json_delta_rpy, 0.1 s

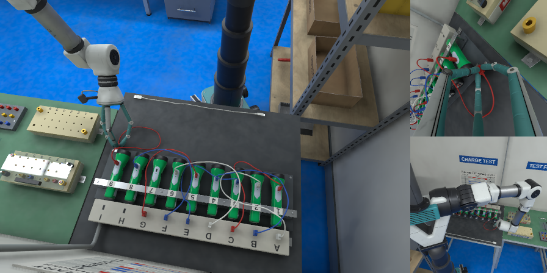R 250 -588 835, 66 -27 -70, -65 26 -72, 7, tips 0 -3 199, 13 5 199, -12 5 199. Base. Camera 668 -429 1594, -39 17 -91, 40 92 0

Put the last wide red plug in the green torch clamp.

{"arm": {"position": {"x": 1.3, "y": -0.4, "z": -1.8}, "rotation": {"roll": -0.6, "pitch": -1.3, "yaw": -2.0}, "grip": 0.00}}
